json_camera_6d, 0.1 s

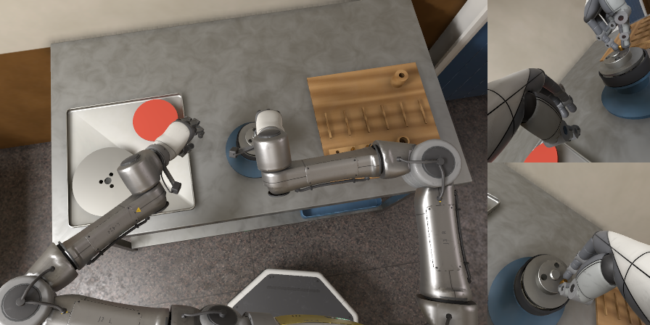R 53 -71 1076, 2 30 95, 4 -95 30, 1, tips 17 38 135, 17 63 136, 7 49 68, -11 46 60. L -139 -63 1095, 19 0 98, -48 87 10, 22, tips 15 -32 134, 25 -70 136, 6 -69 136, -11 -70 131. Base. Camera 1138, -2 -30 -95
{"right": {"position": [0.053, -0.071, 1.076], "rotation": [-0.999, -0.030, 0.030, 0.038, -0.954, 0.296], "gripper": 0.001, "thumb": [0.017, 0.038, 0.135], "index": [0.017, 0.063, 0.136], "middle": [0.007, 0.049, 0.068], "ring": [-0.011, 0.046, 0.060]}, "left": {"position": [-0.139, -0.063, 1.095], "rotation": [0.854, 0.493, -0.167, -0.483, 0.870, 0.097], "gripper": 0.022, "thumb": [0.015, -0.032, 0.134], "index": [0.025, -0.070, 0.136], "middle": [0.006, -0.069, 0.136], "ring": [-0.011, -0.070, 0.131]}, "base": [0.000, 0.000, 0.000]}

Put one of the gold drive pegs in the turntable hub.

{"right": {"position": [0.054, -0.071, 1.076], "rotation": [-0.999, -0.030, 0.030, 0.038, -0.955, 0.296], "gripper": 0.002, "thumb": [0.017, 0.038, 0.135], "index": [0.017, 0.064, 0.136], "middle": [0.007, 0.049, 0.068], "ring": [-0.011, 0.046, 0.060]}, "left": {"position": [-0.139, -0.063, 1.095], "rotation": [0.854, 0.493, -0.166, -0.483, 0.870, 0.097], "gripper": 0.022, "thumb": [0.015, -0.031, 0.134], "index": [0.025, -0.069, 0.136], "middle": [0.006, -0.070, 0.136], "ring": [-0.011, -0.070, 0.131]}, "base": [0.000, 0.000, 0.000]}
